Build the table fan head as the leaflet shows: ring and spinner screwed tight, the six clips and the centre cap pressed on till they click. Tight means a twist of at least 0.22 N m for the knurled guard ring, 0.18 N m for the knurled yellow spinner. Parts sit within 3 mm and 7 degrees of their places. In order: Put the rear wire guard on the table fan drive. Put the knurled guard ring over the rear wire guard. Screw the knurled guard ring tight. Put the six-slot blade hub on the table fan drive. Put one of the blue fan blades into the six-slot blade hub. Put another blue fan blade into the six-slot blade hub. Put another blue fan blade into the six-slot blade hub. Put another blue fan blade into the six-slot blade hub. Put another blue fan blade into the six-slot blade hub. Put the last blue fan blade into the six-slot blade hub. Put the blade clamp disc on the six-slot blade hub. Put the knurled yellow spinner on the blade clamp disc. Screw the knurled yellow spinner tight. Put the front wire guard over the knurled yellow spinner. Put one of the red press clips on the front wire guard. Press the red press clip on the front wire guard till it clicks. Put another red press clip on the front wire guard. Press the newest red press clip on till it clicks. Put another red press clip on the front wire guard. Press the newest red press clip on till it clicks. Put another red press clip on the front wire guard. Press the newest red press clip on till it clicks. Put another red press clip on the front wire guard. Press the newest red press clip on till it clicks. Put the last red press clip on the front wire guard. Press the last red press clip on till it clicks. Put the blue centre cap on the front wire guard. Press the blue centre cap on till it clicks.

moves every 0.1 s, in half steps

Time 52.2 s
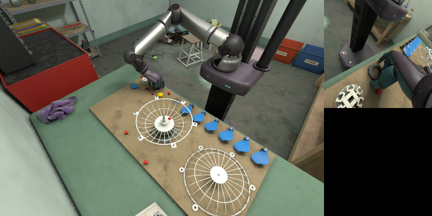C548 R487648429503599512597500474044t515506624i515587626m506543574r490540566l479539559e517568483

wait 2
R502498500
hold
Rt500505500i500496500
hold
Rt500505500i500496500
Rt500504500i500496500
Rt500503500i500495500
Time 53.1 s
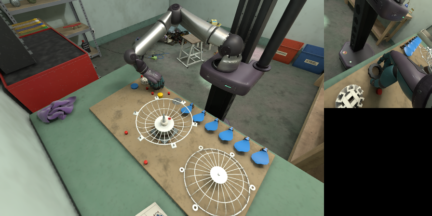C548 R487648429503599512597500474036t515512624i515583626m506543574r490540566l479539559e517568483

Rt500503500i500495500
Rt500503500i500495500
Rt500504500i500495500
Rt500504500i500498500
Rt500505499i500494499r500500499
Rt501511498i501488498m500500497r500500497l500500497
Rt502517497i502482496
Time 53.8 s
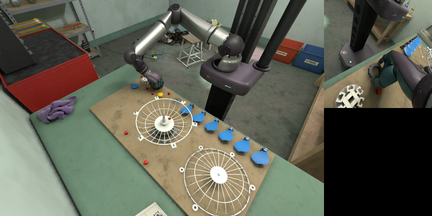C548 R487648429503599512597500474029t515515624i515576625m506543573r490540565l479539559e517568483

Rt501517498m500500497r500500497l501500497
Rt501518497i502482496m500500497r500500497l501501498
Rm500500497r500500497l501501498
Rm500500497r500500497l500500498
Rm500500497r500500497l500500498
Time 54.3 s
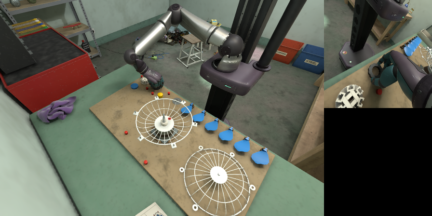C548 R487648429503599512597500474028t515516624i515575625m506543569r490540561l479540555e517568483

hold
R502496500m500500497r500501498l500501498
R502486498
R504474492500498500500
R506452478500494500500m500501498r500501499l500501499
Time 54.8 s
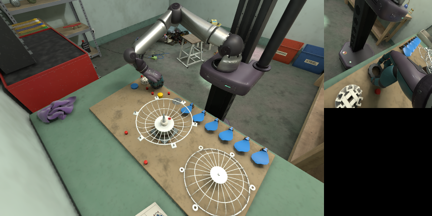C548 R487646428503599512597500474028t515516624i515575625m506543564r490541558l478541552e518567483

R509434460500490500500e494472480
R509408440500482500500e489460464
R511390426500476500500m500501499r499501499e485446448
R513378414500468500500e485420424
R515376408500464500500e490404406
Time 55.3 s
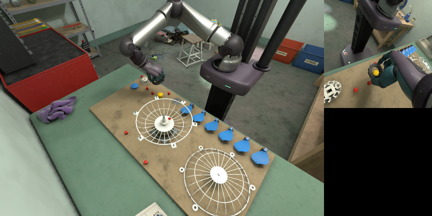C548 R489626415501599512599500490029t515516624i515575625m506545562r490542556l478542551e516558475

R518388394500460500500e488408390
R520406380500456500500e488418374
R522436364500454500500e476448366
R524462354500454500500e474468356
R524482348500456500500e472488354
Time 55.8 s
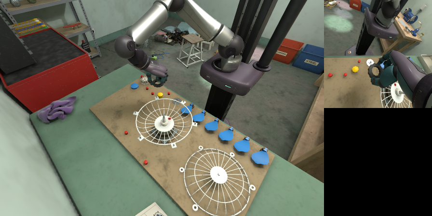C548 R493611388497599512598500521029t515516624i515575625m506545562r490542556l478542551e512543450

R524492346500460500500e474506354
R524496348500462500500e484510352
R524500356500466500500e494514354
R522500370498470502500
R520500388498476502500
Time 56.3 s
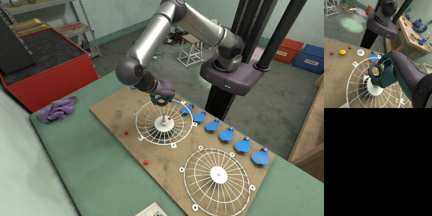C548 R497610358495599511589500545029t515516624i515575625m506545562r490542556l478542551e509544419

R515500412498484502500
R511504434
R507520460
R502540480
R500558496500500500500
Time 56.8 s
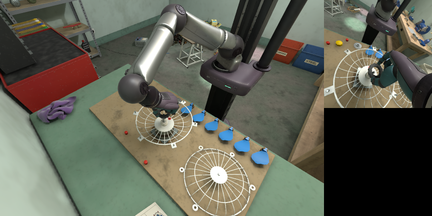C548 R499614347494599510587500550029t515516624i515575625m506545562r490542556l478542551e509549406

R500566500
R502560502
R502546502
R502526502
hold
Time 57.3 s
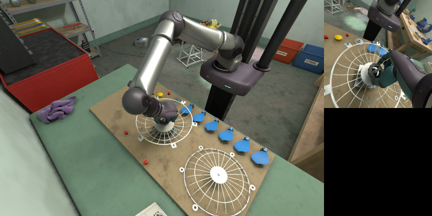C548 R499624347494599510587500550029t515516624i515575625m506545562r490542556l478542551e507554405

hold
hold
hold
hold
R500498504
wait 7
R502504502
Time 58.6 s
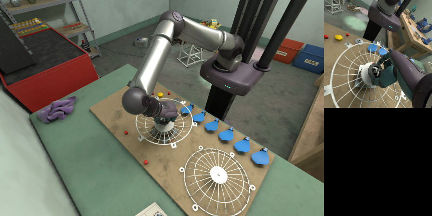C548 R498624347494599510587500550029t515516624i515575625m506545562r490542556l478542551e507554406

R502508500500500502500
R502514500
R502516500
R502512502
hold
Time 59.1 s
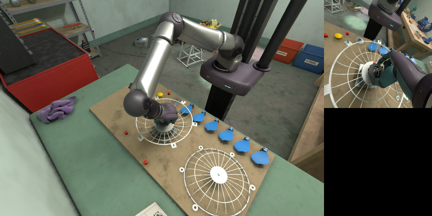C548 R499627347493599510587501550029t515516624i515575625m506545562r490542556l478542551e507555405

hold
hold
R500506502
R500510502500502500500
R500510502500518500500
R500504500500538500500
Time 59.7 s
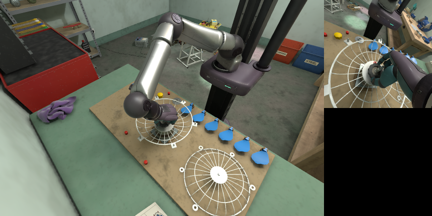C548 R499629347493599511588501548029t515516624i515575625m506545562r490542556l478542551e506555405

R500500502500566500500e487504538
R500500502500588500500
R498500502500610500500
R498500502498624500500
R498500502498634500500
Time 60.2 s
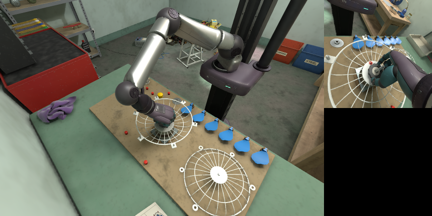C548 R498629347499599513600501497029t514516624i516575625m506545562r490542556l478542551e505553417

R498498504498640500500
R498498504498640498500
R498498504498642498500
R498498506498640500500t504519497i501483497r500501499
R500500506498640500500
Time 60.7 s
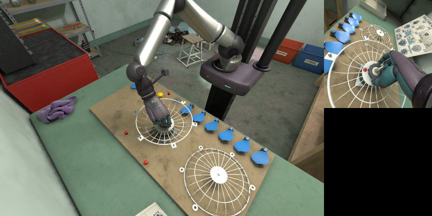C548 R498629347511599507544501410029t514516624i515575625m506545562r490542556l478542551e513538437

R500500506498630500500
R502500506498616500500
R502498506500596502500
R502498506500574502500
R502498504500546502500
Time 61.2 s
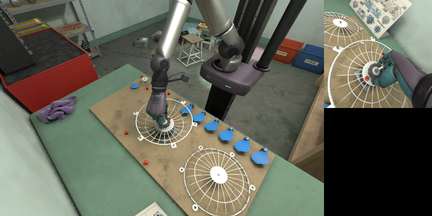C548 R498629347513599497467501406029t515517624i514576625m506545562r490543556l478542551e530521435

hold
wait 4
Rt502513498i502486498
Rt501504500i501495500
Rt500499500i500501500
Rt500497500i500503500
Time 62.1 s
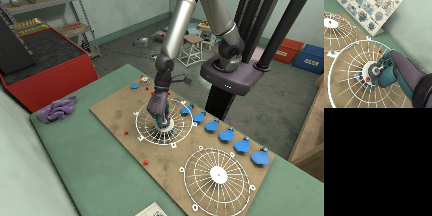C548 R498629347512599495458501409031t515515624i515578626m506545562r490543556l478542551e533518433

Rt500495500i500505500
Rt500493500i500507500m500499505r500500503l501498502
Rt500495500i500505500m500498507r500499504l500499503
Rt500498500m500499508r500498507l501498506
R502500502500498500500m500500506r500499504
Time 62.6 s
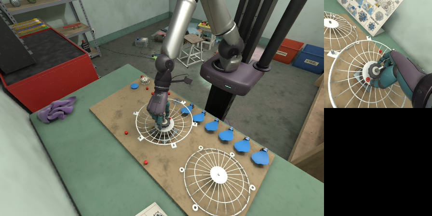C548 R498629347512599495458501409040t515509624i515584626m506543569r490541560l478540555e533518433

R502500500500480500500m500500505r500501504l500500503
R502500500500458500500r500500502l500500502
R500498498500428500500r500500502l500500502
R500498500500404500500
R500498500500386500500r500499501
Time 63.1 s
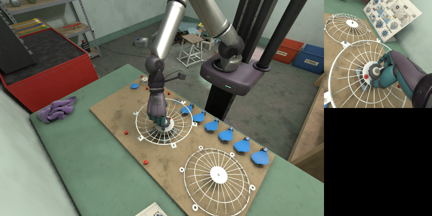C548 R498629347512599501499501400040t515509624i515585626m506543574r490541565l478539559e524526438

R502498500500376500500r500499501
R502498500500372500500
R504498500500372498500r500500501
R504500498500372498500
R506500498500372498500
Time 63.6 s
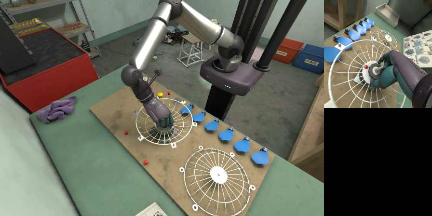C548 R498629347508599509572501431040t515509624i515585626m506543574r490540566l478539559e508546432

R506500500502370500500
R506498500502370500500
R506496500502374500500
R506496500502380500500
R506496500502398498500e509520426
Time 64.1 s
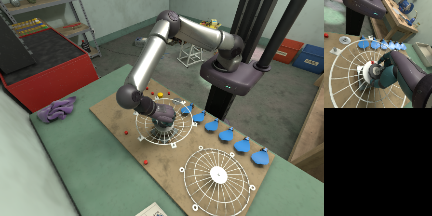C548 R498629347497599511597501522040t515509624i515585626m506543574r490540566l478539559e505555412

R504496500502418500500
R502496500502448500500
R502498500
hold
hold
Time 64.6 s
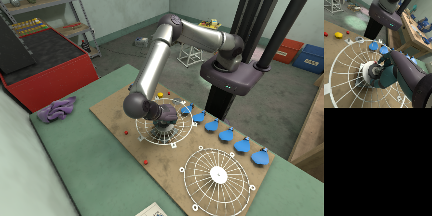C548 R498629347494599511586500550040t515509624i515585626m506543574r490540566l478539559e506557405

hold
Rt500505500i500496500
hold
Ri500496500
Rt500503500i500495500
Rt500503500i500495500
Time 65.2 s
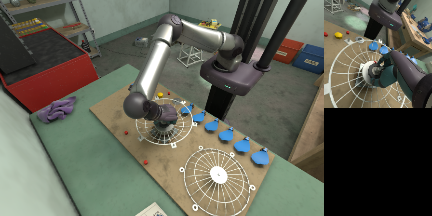C548 R498629347494599511587500550033t515514624i515580626m506543574r490540566l478539559e506557405

Rt500503500i500495500
Rt500499500i500498500
Rt500505499i501494499m500500499r500500499
Rt500510499i501489498m500500497r500500497l500500498
Rt501514498i502487498l501500497
Rm500500497r500500497
Rt501514498i502486498m500500497r500500497l501501498
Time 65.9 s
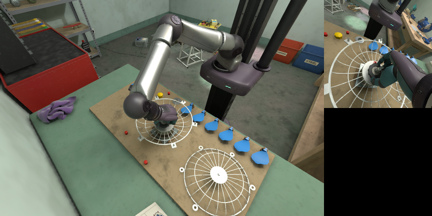C548 R498629347494599511587500550029t515516624i515576625m506544570r490540563l479540556e506557405

R500498502500510500500i501486498m500500497r500500497l501500498
R500498502500530500500m500500497r500500497l500500498
R500498502498558500500m500500497r500500497l500500498
R498498502498586500500
R498498502498608500500m500500497r500501497l500501498e487488578
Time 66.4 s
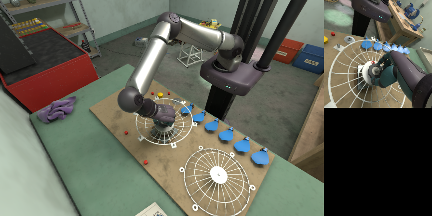C548 R498629347497599512598500518029t515516624i515576625m506544566r490540559l479540553e505556409

R498498502500620500500
R498498502500626500500
R498498504498628500500m500501498r500501499l500501499
R498498504498630500500
R498498506498630500500
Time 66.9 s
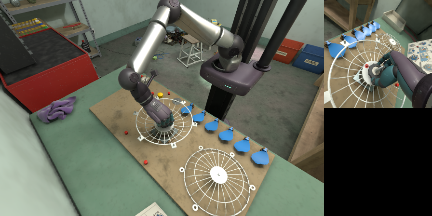C548 R498629347508599510576501435029t514516624i515576625m506545563r490542556l478542551e506548429

R500498506498632500500r499501499l500500499
R500498506498632500500
R500498506498628500500
R502498506498624500500t504513499r500501500
R502498506498612502500
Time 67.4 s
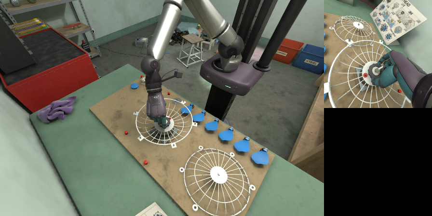C548 R498629347513599499495500400029t514516624i515576626m506545563r490543556l478542551e520530440

R502498506500594502500
R504498504500568502500
hold
hold
hold
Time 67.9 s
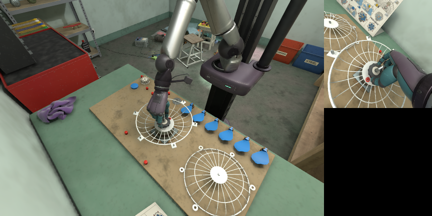C548 R498629347511599495458500409029t515516625i515576626m506545563r490543556l478542551e532519433

hold
Rt502509499i501489499
R502498502500500500500t500503500i500496500
Rt500499500i500501500
Rt500497500i500503500
R502500502t500495500i500504500
Rt500493500i500507500m500499505r500498503l501499504
Rt500495500i500505500m500498507r500497504l500499503
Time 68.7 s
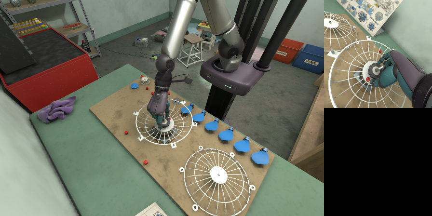C548 R498629347511599495458500409039t515510625i515584626m506544565r490542558l478541553e533518433

Rt500498500m500499509r500499505l501498505
R502498502500498500500i500500499m500500506r500499503l500499503
R502498500500480500500m500501504
R500498500500458500500r500500502l500500502
R500500500500426500500r500500502
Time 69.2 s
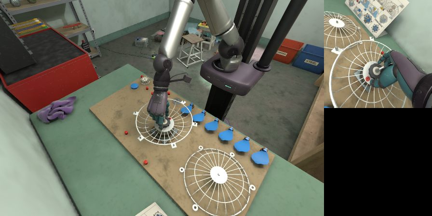C548 R498629347512599497471500404040t515509625i515585625m506544573r490541562l478540557e530521435

R498498500500404500500m500500501r500500502
R500498500498386500500r500500502l501500502
R500498500498378500500r500500502
R502498500500372500500r500500502
R502500500500372500500
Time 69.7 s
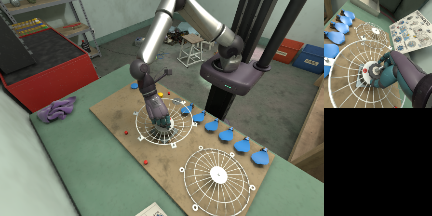C548 R498629347510599506551500414040t515509625i515585625m506544574r490540566l479539559e512540440

R504500498500370500500
R504500498502372498500
R506498498502370500500
R506498500502372500500
R506498500502374500500
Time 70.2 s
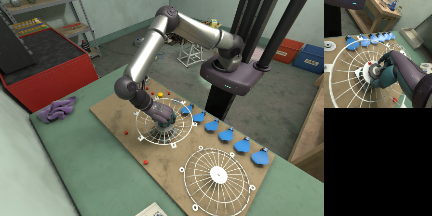C548 R498629347502599511598500479040t515509625i515585625m506544574r490540566l479539559e504554421

R506498500502380500500
R506498498502396500500
R506498500502418502500e509512444
R504498500502448502500
hold
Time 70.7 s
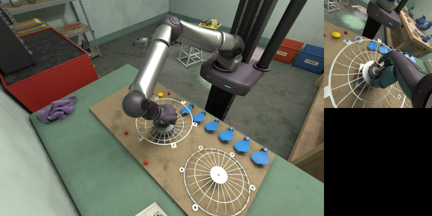C548 R498629347494599510587500549040t515509625i515585625m506544574r490540566l479539559e505557406

hold
hold
hold
Rt500503500i500494501
hold
Rt500503500
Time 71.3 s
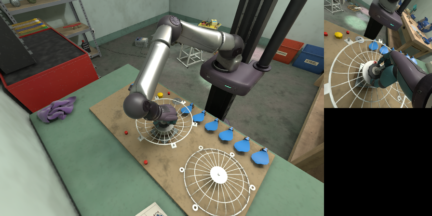C548 R498629347494599511587500550036t515511625i515580626m506544574r490540566l479539559e505558406

Rt500503500i500494500
Rt500503500i500493500
Rt500503500i500498500
Rt500501500i501495499
Rt501507499i502490498m500500498r500500499l500500499
Rt501511498i502485497m500500497r500500497l500500497
Rt501512498i502485497m500500497
Rm500500497r500500497
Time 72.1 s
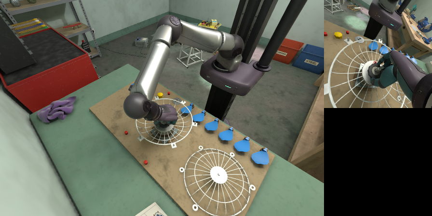C548 R498629347494599511587500550031t515514624i515576625m506544571r490540563l479540557e505558406

Ri501486498m500500497r500500497l501501498
R500498502500510500500m500500497l501501498
R498498502500530500500m500500497r500500497l501501498
R498498502500558500500m500500497l500500498
R498498502500586500500t501511499m500500497r500501497l500500498
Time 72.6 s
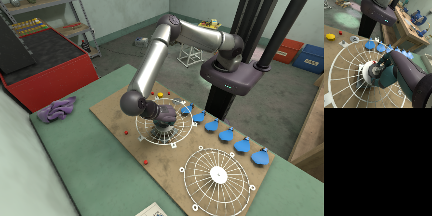C548 R498629347496599512595500532031t514514624i515576625m506544566r490540559l479540554e505558407

R498498502498608500500
R498498502498622500500m500501497r500501498l500501498
R498498504498628500500
R498498504500630500500
R498498504498630498500t503511499r499501499e526444608
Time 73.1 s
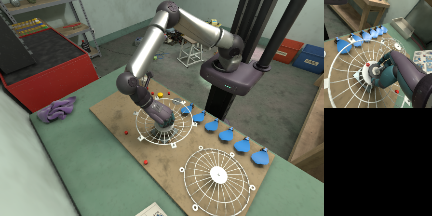C548 R498629347505599511586501450031t514514624i515576625m506545563r490541557l478541551e505551425

R498498504498630498500
R498498506498632500500
R500498506498632500500
R500498508498630500500
R502498508498626500500
